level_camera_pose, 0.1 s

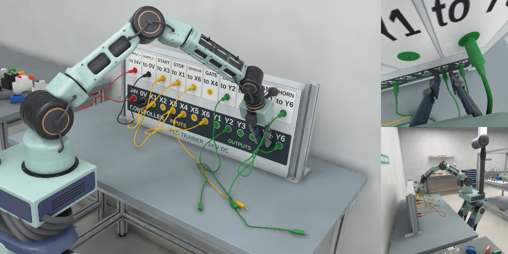R 288 664 1410, 29 87 40, 81 0 -58, 28. Base. Camera 796, 2 41 91, 100 -6 0
R572666603529587540581500442028 B500500500

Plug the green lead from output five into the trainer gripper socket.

R572666602529587540581500442030
